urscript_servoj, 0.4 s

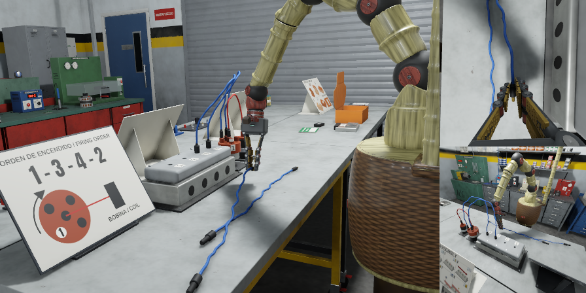R joints 16 32 26 90 19 38 50, 589 -96 76, -3 22 -98, 99 14 0, 13. Torso joints 339. Base. Camera -94 1177 480, 53 -82 -22, -84 -54 -4
servoj([0.2740, 0.5639, 0.4603, 1.5659, 0.3363, 0.6678, 0.8785])
rq_move(229)
set_torso([0.339])
set_base([0.000, 0.000, 0.0000])

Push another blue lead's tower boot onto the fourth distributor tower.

servoj([0.5956, 0.8008, 0.3537, 1.2716, 0.7841, 1.1705, 0.7119])
rq_move(255)
set_base([0.000, 0.000, 0.0001])
